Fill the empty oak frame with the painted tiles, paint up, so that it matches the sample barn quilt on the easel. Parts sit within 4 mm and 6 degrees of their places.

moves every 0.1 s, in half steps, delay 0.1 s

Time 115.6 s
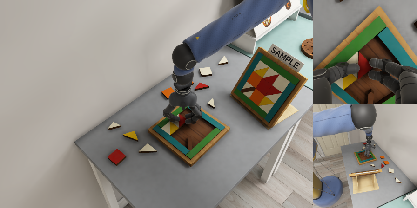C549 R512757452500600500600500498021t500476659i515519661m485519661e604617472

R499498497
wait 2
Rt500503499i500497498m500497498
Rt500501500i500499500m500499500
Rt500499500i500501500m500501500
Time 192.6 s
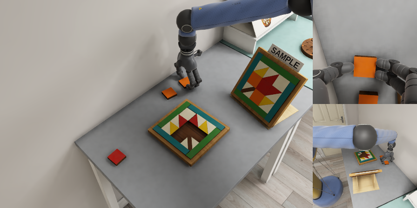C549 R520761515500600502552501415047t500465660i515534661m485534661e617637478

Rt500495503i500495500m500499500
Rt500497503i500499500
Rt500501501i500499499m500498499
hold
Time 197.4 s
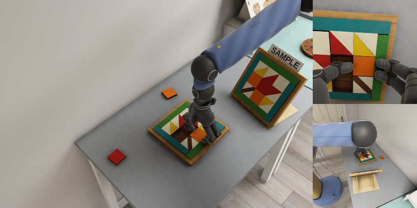C549 R528757432500600501569501428050t500463661i515535662m485535662e617633478

R499496497
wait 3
R501486498t500498502i500502503m500502503
R500474500500498500500
R490466518500488500500i500501502
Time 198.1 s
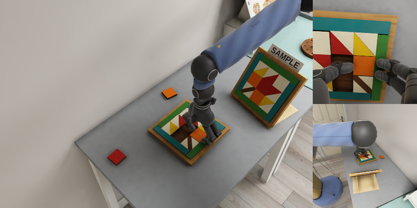C549 R528756432500600501569501428051t500463661i515536662m485536662e618632478

R481466540500476500500
R470476563500462500500e505474498
R462490582500450500500e491476495
R455496598502440501500e486470492
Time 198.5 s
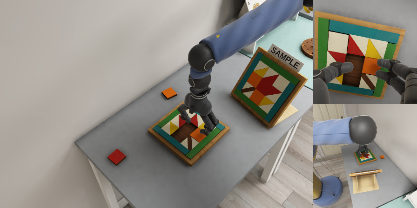C549 R524750441499600501581501442054t500461663i515538664m485537665e619627478

R452498608502436501500e480476491
R453496611502434501500e475486491
R450496612501432503500e467488489
R451500610501432503500
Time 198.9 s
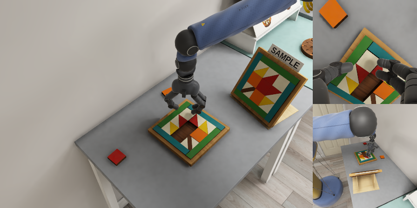C549 R513750465500600500599500486054t500461663i515538664m485537665e614621475

R452504608504434502500
R456510597504442502500
R463516580504452502500
R474514559504464502500
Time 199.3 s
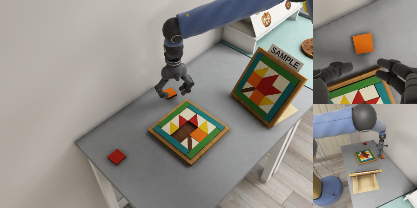C549 R503751488500600499594501534054t500461663i515538664m485537665e603620472

R482508536502476501500e472522494
R492502514502488501500
R498498504
hold
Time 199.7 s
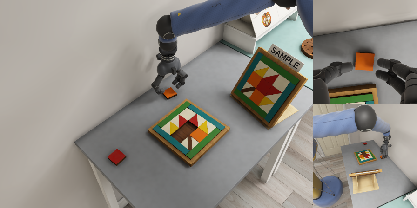C549 R499754498499600499585501552054t500461663i515538664m485537665e597623470

hold
R500510496
R499520497503502499500
R499524497
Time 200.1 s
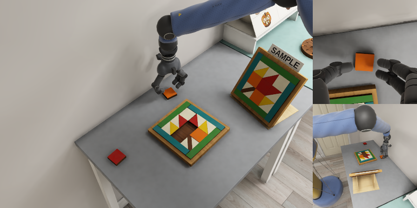C549 R499755498499600500585501552054t500461663i515538664m485537665e597623470

R500522496502500501500
R500516496
R499508497
R499502497
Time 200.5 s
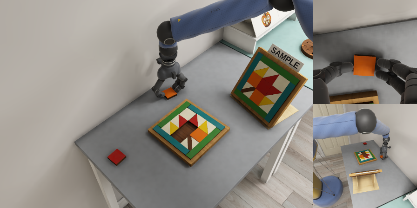C549 R499760498499600501585500552054t500461663i515538664m485537665e596627471

hold
hold
Rt500504497i500496496m500496496
Rt500507496i500495496m500495496
Rt500505496i500495496m500496496
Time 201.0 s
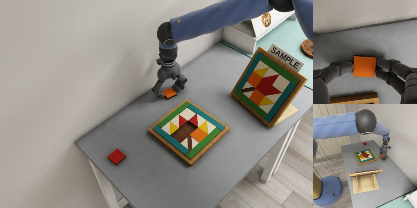C549 R498761498499600501585500552052t500462662i515537663m485536664e596627471

Rt500500499i500496499m500497499
Rt500495503i500495500m500502501
Rt500496503i500499500m500499500
Rt500500501m500498499
